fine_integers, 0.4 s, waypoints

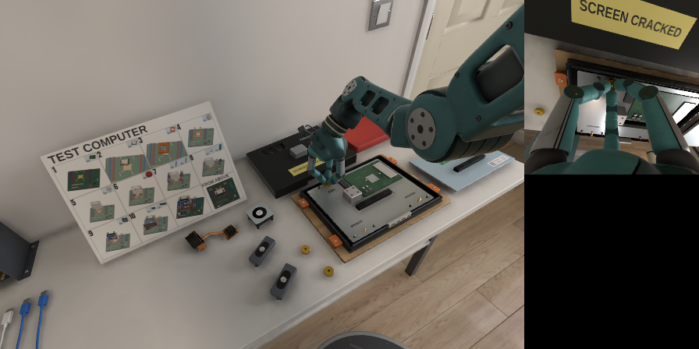R 410 269 54, 0 -1 -100, 51 -86 1, 8, tips 0 -11 152, 12 7 154, -11 6 154. Base. Camera -114 183 559, 65 36 -67, 37 -92 -13
40984,26897,5389,30197,8195,12,809,0,-1071,15232,1179,680,15389,-1101,636,15390,0,0,0

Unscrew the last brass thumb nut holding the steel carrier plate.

40800,26884,5447,30768,-5923,1,518,0,-1064,15232,954,566,15276,-961,513,15276,-10,0,0
